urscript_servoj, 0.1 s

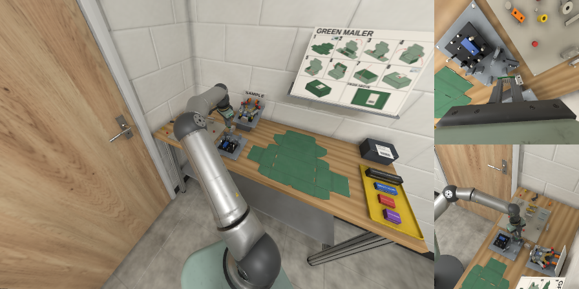R joints -19 56 -63 72 38 67 43, 662 -198 108, 6 -27 -96, 98 17 1, 17. Torso joints 480. Base. Head -21 44. Camera 9 121 627, 67 -26 -69, -36 -93 0
servoj([-0.3282, 0.9740, -1.1022, 1.2485, 0.6695, 1.1764, 0.7433])
rq_move(216)
set_torso([0.480])
set_base([0.000, 0.000, 0.0000])
set_head([-0.3646, 0.7665])

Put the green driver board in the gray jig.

servoj([-0.4011, 1.0338, -1.2210, 1.2731, 0.6529, 1.3212, 1.0869])
rq_move(255)
set_head([-0.3621, 0.7653])
